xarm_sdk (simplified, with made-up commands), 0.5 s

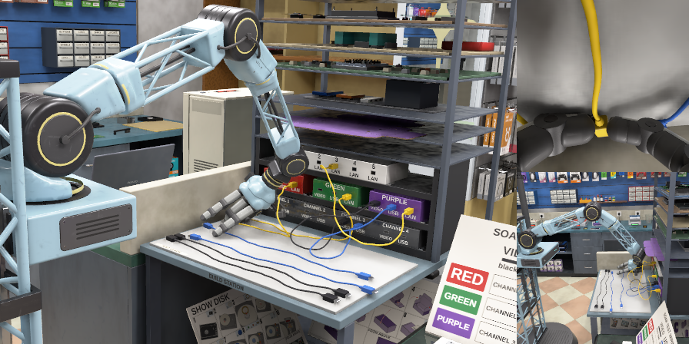R 780 256 17, -22 58 -78, -97 -17 15, 9, tips 0 -19 157, 30 116 164, 0 13 160, -30 115 165. Base. Camera -443 -998 579, 71 67 -23, 69 -72 3
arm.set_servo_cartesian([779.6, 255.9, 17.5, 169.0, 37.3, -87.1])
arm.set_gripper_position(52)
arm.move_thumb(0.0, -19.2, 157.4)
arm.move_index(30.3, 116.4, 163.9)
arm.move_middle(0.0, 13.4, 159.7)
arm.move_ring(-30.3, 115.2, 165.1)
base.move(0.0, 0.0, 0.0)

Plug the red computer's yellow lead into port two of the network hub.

arm.set_servo_cartesian([771.1, 255.1, 26.2, 169.0, 37.3, -87.1])
arm.set_gripper_position(0)
arm.move_thumb(0.0, -7.4, 151.6)
arm.move_index(30.3, 106.1, 170.4)
arm.move_middle(0.0, -4.3, 149.9)
arm.move_ring(-30.3, 106.5, 170.4)
base.move(0.1, 0.0, 0.0)
